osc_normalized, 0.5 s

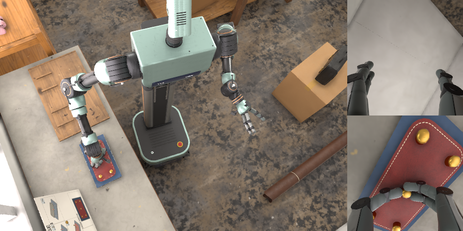R 250 -456 881, 2 -2 -100, 71 -70 2, 7, tips 0 -13 128, 12 5 128, -12 16 130. L 384 372 1171, 90 36 -23, -43 78 -45, 126, tips 0 75 145, 12 -74 147, -12 -74 147. Base. Camera 694 -281 2539, -33 17 -93, 31 95 7

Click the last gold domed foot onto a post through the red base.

[0.003, -0.005, 0.055, -0.007, -0.003, 0.003, 1.00, 0.000, 0.000, 0.000, 0.000, 0.000, 0.000, 0.000, 0.000, 0.000, 0.005, -0.006, 0.000, 0.000, 0.000, 0.000, -1.00, 0.000, 0.000, 0.000, 0.000, 0.000, 0.000, 0.000, 0.000, 0.000, 0.000, 0.000, 0.000]
